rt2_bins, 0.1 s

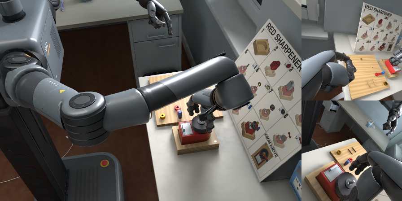R 566 -269 977, 1 1 -100, -34 94 1, 66, tips 17 5 124, 27 88 125, 6 88 125, -13 40 66. L 472 112 1066, -27 -77 -58, -94 7 35, 0, tips 35 -77 94, 29 -110 121, 6 -40 65, -13 -37 60. Base. Camera 389 -866 1690, 3 70 -71, 99 -12 -7

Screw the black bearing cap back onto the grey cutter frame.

0 128 127 127 128 128 168 79 128 128 128 128 128 128 128 128 128 128 128 128 128 128 128 128 128 128 255 128 128 128 128 128 128 128 128 128 128 128 128 128 128 128
